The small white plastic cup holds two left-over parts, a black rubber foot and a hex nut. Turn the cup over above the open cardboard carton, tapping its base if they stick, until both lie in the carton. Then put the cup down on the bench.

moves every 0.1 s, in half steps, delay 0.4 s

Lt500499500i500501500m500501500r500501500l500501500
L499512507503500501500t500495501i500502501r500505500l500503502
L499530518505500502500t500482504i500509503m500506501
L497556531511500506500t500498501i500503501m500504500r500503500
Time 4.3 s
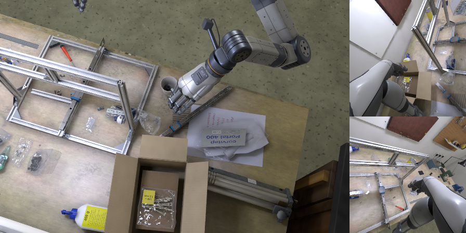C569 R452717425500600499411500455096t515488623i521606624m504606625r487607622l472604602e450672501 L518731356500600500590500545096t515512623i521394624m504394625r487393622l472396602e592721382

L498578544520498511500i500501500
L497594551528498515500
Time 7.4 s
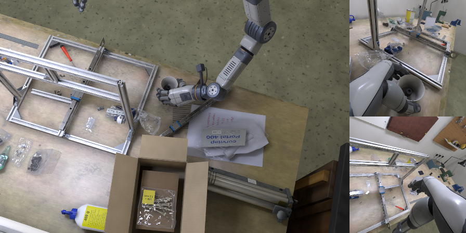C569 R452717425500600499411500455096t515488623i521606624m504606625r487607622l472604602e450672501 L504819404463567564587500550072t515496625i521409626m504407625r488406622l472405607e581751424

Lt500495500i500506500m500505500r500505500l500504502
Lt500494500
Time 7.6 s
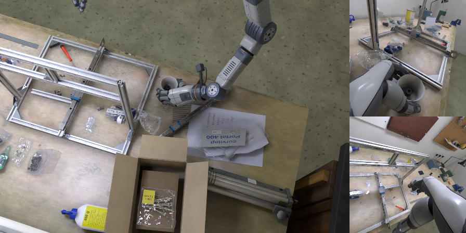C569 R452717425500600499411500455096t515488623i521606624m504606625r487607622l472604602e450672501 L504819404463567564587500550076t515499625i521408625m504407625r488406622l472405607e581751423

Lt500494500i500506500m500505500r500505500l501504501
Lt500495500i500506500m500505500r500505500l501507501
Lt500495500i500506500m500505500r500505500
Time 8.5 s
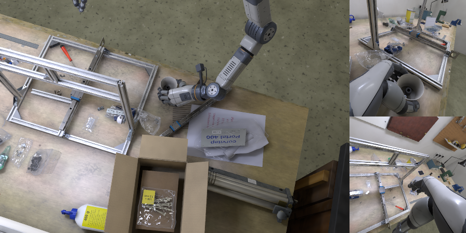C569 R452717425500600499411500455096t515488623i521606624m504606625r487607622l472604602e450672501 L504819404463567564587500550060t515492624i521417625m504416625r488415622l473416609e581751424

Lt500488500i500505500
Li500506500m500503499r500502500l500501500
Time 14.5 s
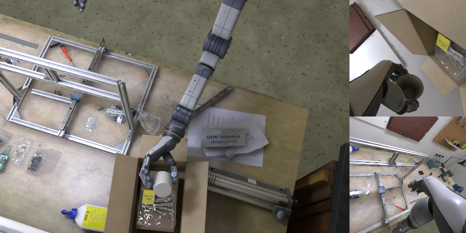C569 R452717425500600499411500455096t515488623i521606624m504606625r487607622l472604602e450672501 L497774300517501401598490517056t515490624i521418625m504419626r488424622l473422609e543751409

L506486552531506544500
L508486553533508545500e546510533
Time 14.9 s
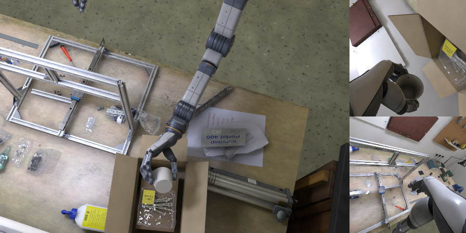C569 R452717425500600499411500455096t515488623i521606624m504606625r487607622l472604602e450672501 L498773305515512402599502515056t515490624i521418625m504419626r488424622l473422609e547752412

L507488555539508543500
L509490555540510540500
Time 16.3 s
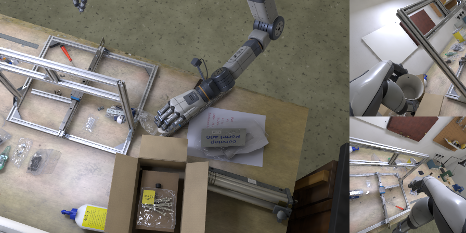C569 R452717425500600499411500455096t515488623i521606624m504606625r487607622l472604602e450672501 L501770354446580474567560544056t515490624i521418625m504419626r488424622l473422609e590747425

L505544588552518496500
L506556590553518492500
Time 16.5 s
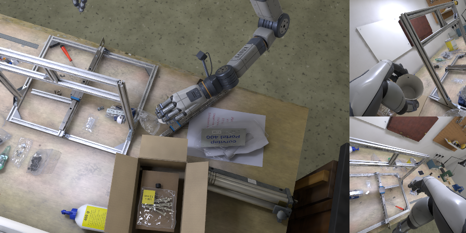C569 R452717425500600499411500455096t515488623i521606624m504606625r487607622l472604602e450672501 L502771363441581493567553552056t515490624i521418625m504419626r488424622l473422609e593745426

L503572587547518488500
L502586579539518484500
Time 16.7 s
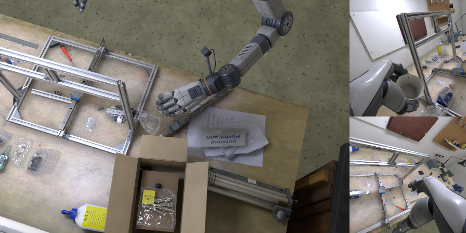C569 R452717425500600499411500455096t515488623i521606624m504606625r487607622l472604602e450672501 L502773370440579509569546556056t515490624i521418625m504419626r488424622l473422609e594744427

L500598565530518484500
L502602547520516485500
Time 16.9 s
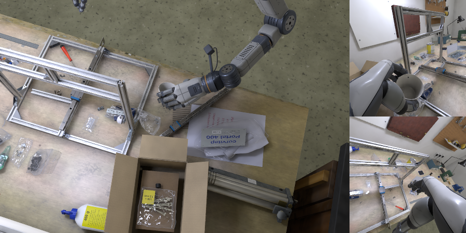C569 R452717425500600499411500455096t515488623i521606624m504606625r487607622l472604602e450672501 L503777381442576528573533560056t515490624i521418625m504419626r488424622l473422609e595743427

L502594532511512491500
L501582519504508494500
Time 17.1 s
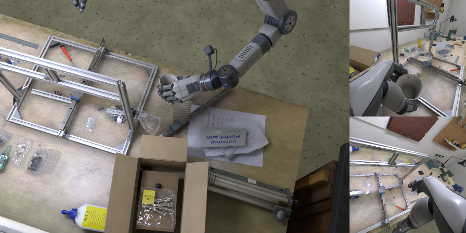C569 R452717425500600499411500455096t515488623i521606624m504606625r487607622l472604602e450672501 L503787394450571550580516558056t515490624i521418625m504419626r488424622l473422609e594744427

L500570511
L500554504
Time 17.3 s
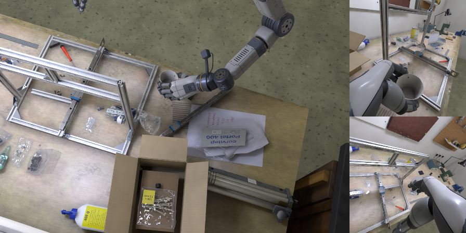C569 R452717425500600499411500455096t515488623i521606624m504606625r487607622l472604602e450672501 L504795399456568558583507555056t515490624i521418625m504419626r488424622l473422609e593745426

L500536500
L502522499
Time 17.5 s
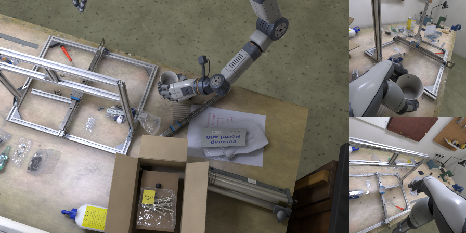C569 R452717425500600499411500455096t515488623i521606624m504606625r487607622l472604602e450672501 L504806403461566564586501551056t515490624i521418625m504419626r488424622l473422609e588748424

L502510499
L500502500500500500500
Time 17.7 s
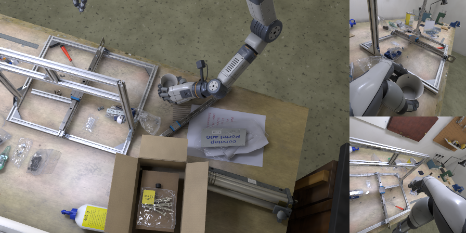C569 R452717425500600499411500455096t515488623i521606624m504606625r487607622l472604602e450672501 L504814404463567565587500550056t515490624i521418625m504419626r488424622l473422609e584750424

hold
hold
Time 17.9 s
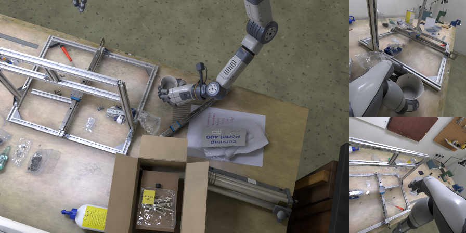C569 R452717425500600499411500455096t515488623i521606624m504606625r487607622l472604602e450672501 L504819404463567564587500550056t515490624i521418625m504419626r488424622l473422609e581751424

Lt500496500i499503500m500501500
Lt500499500i500500501m500501500
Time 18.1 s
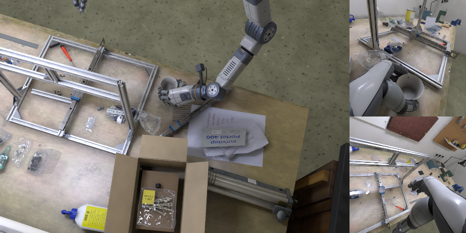C569 R452717425500600499411500455096t515488623i521606624m504606625r487607622l472604602e450672501 L504819405463567564587500550056t515490624i521418625m504419626r488424622l473422609e581751424

Lt500502500i500498500m500498500r500498500l500498500
Lt500504500i500496500m500496500r500495500l500495500
Lt500510500i500490499m500488500r500484500l500487499
Lt500516500i500485500m500483500r500480501l500483497
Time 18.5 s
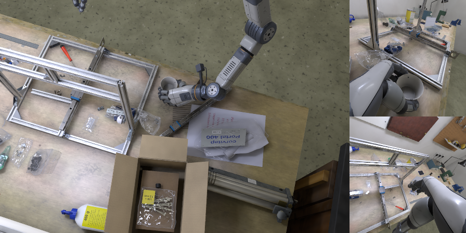C569 R452717425500600499411500455096t515488623i521606624m504606625r487607622l472604602e450672501 L504819405463567564587500550056t515490624i521418626m504419626r488424622l473422609e581751424

Lt500512500r500483500
Lm500494500l500493497
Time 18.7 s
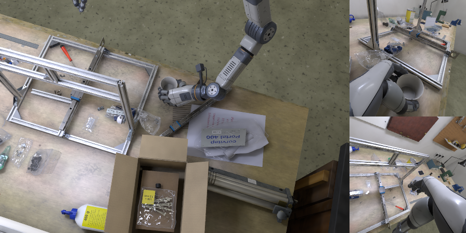C569 R452717425500600499411500455096t515488623i521606624m504606625r487607622l472604602e450672501 L504819405463567564587500550058t515491624i521417626m504418626r488424622l473421609e581751424

Ll500496498
Lt500499500
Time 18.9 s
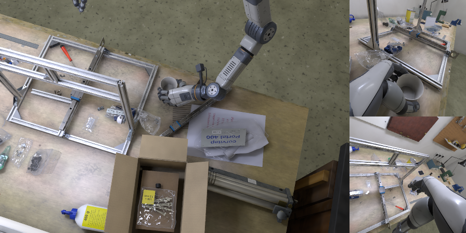C569 R452717425500600499411500455096t515488623i521606624m504606625r487607622l472604602e450672501 L504819405463567564587500550066t515495624i521413626m504414626r488417622l472415609e581751424

L501496497
L502490495
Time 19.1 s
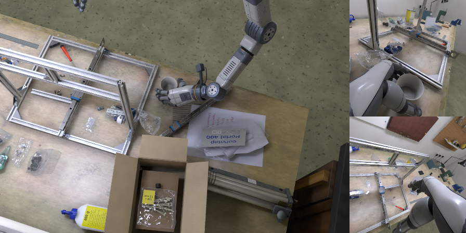C569 R452717425500600499411500455096t515488623i521606624m504606625r487607622l472604602e450672501 L504819405463567564587500550090t515506624i521401626m504401626r488402622l473404606e581751424

L509474485
L515452472
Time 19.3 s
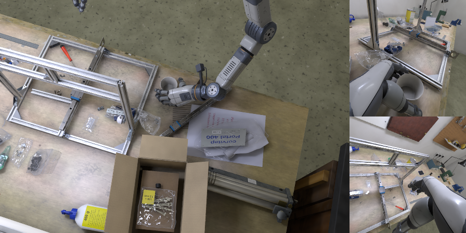C569 R452717425500600499411500455096t515488623i521606624m504606625r487607622l472604602e450672501 L504819405463567564587500550090t515506624i521401626m504401626r488401622l472401605e581751424

L522434463
L524422458
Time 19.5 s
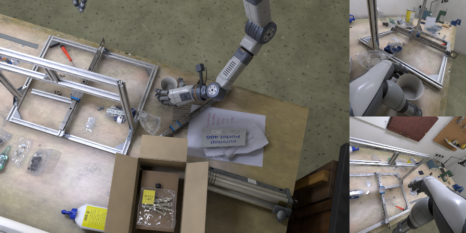C569 R452717425500600499411500455096t515488623i521606624m504606625r487607622l472604602e450672501 L504819404463567564587500550090t515506625i521401626m504401626r488401622l472401605e581751423

L524418458
L522422459
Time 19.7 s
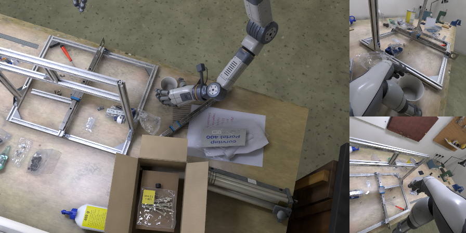C569 R452717425500600499411500455096t515488623i521606624m504606625r487607622l472604602e450672501 L505816403463567564587500550089t515505624i521401626m504401626r488401622l472401605e583750423

L517438467
L511460478
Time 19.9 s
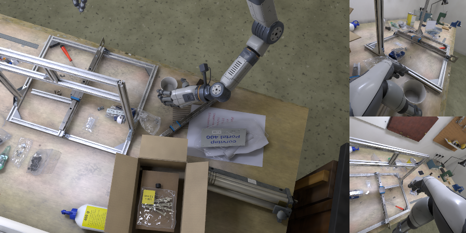C569 R452717425500600499411500455096t515488623i521606624m504606625r487607622l472604602e450672501 L508807398463567564587500550089t515505624i521401626m504401626r488401622l472401605e590746420

L504482490
L501494497
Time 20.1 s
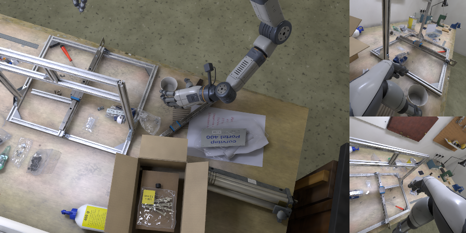C569 R452717425500600499411500455096t515488623i521606624m504606625r487607622l472604602e450672501 L510800394463567564587500550089t515505624i521401626m504401626r488401622l472401605e592745419

hold
hold
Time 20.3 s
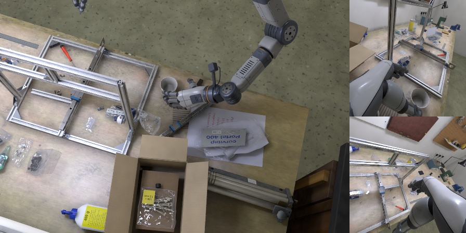C569 R452717425500600499411500455096t515488623i521606624m504606625r487607622l472604602e450672501 L512793391463567564587500550089t515505624i521401626m504401626r488401622l472401605e595742416

hold
hold
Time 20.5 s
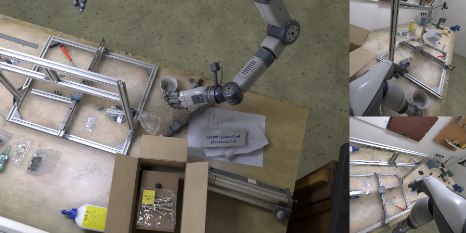C569 R452717425500600499411500455096t515488623i521606624m504606625r487607622l472604602e450672501 L513791389463567564587500550089t515505624i521401626m504401626r488401622l472401605e596741415

hold
hold
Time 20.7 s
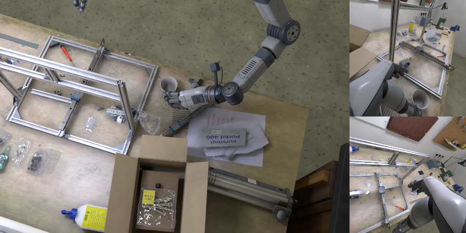C569 R452717425500600499411500455096t515488623i521606624m504606625r487607622l472604602e450672501 L513790389463567564587500550089t515505624i521401626m504401626r488401622l472401605e596741415

hold
hold
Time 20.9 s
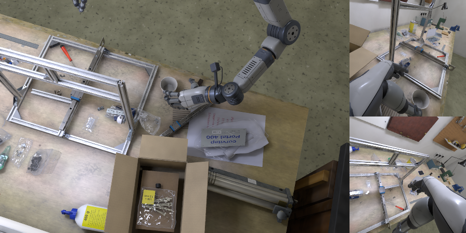C569 R452717425500600499411500455096t515488623i521606624m504606625r487607622l472604602e450672501 L513791389463567565587500550089t515505624i521401626m504401626r488401622l472401605e596741415

hold
hold
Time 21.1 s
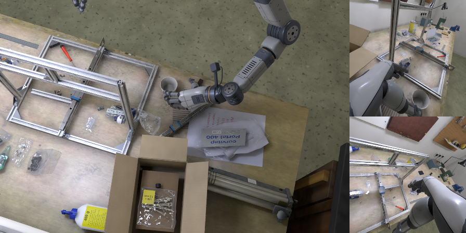C569 R452717425500600499411500455096t515488623i521606624m504606625r487607622l472604602e450672501 L513791389463567565587500550089t515505624i521401626m504401626r488401622l472401605e596741415

hold
hold
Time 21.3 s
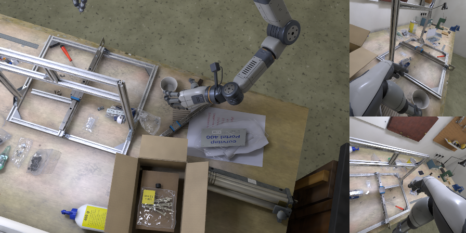C569 R452717425500600499411500455096t515488623i521606624m504606625r487607622l472604602e450672501 L513791389463567565587500550089t515505624i521401626m504401626r488401622l472401605e596741415

done
